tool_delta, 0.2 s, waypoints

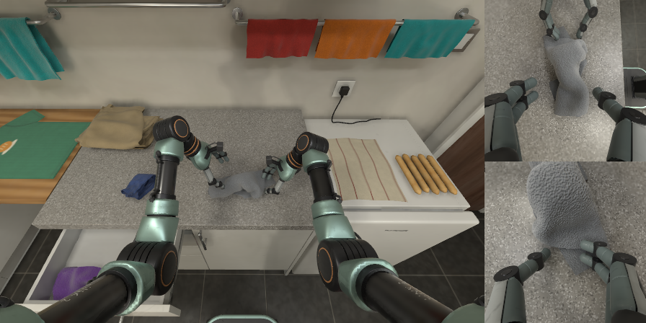R 92 665 442, -47 88 3, 0 -3 100, 45, tips 0 -31 145, 12 31 146, -12 31 147. L -67 586 438, 49 87 9, -1 11 -99, 85, tips 0 51 145, 12 -51 147, -12 -50 147. Base. Head 0 50. Camera 837, 0 77 64, 100 0 0

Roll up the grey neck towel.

R500500501500501500500t500500500i500500500m500500499 L498500496500500500496t500496500i500504500m500504500 B500499500
